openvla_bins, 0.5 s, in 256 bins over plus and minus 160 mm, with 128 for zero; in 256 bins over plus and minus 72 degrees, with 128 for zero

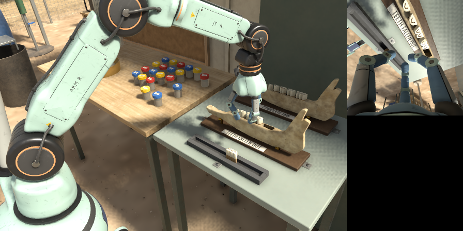R 232 4 866, 11 85 52, 94 8 -33, 25, tips 0 -32 147, 13 8 147, -13 7 147. Base. Camera 647, -10 -82 -56

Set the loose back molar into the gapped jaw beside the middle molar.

100 152 111 139 208 181 46 128 128 128 128 128 128 128 128 128 128 128 128
